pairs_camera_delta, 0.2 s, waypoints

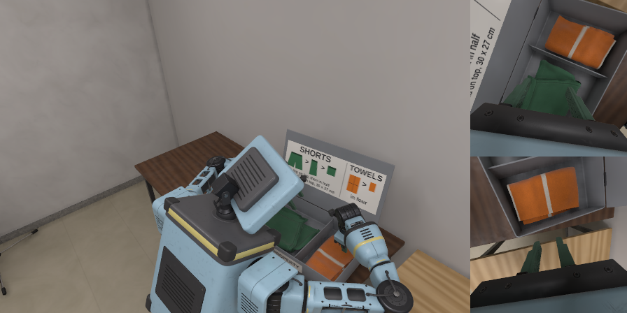R 446 355 1290, 22 72 66, 72 -58 39, 30. L 291 207 1519, 48 74 48, -51 68 -53, 70. Base. Camera 1267, -9 -84 -53

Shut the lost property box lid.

R: position x=-2 y=+10 z=-35 rotation rx=+0.2 ry=+1.9 rz=+1.7 | L: position x=-25 y=-61 z=+50 rotation rx=-6.7 ry=+0.6 rz=-11.4 | base forward=+0 left=+1 turn_left=+0.0
